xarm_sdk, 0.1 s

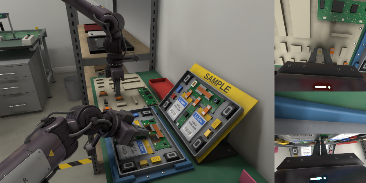R 498 58 16, 78 25 -57, -30 95 2, 3. L 470 345 12, 0 0 -100, 0 -100 0, 23. Base. Camera 358 -368 399, 24 85 -47, 96 -28 0
right.set_servo_cartesian([498.4, 57.9, 16.4, 178.0, 55.2, -164.4])
right.set_gripper_position(19)
left.set_servo_cartesian([470.4, 345.4, 12.3, 179.8, -0.1, 0.1])
left.set_gripper_position(176)
base.move(0.0, 0.0, 0.0)

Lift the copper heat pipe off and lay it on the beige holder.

right.set_servo_cartesian([492.9, 54.3, -6.8, 179.7, 52.1, -162.7])
right.set_gripper_position(48)
left.set_servo_cartesian([472.3, 345.7, 21.3, 179.7, -0.1, 0.1])
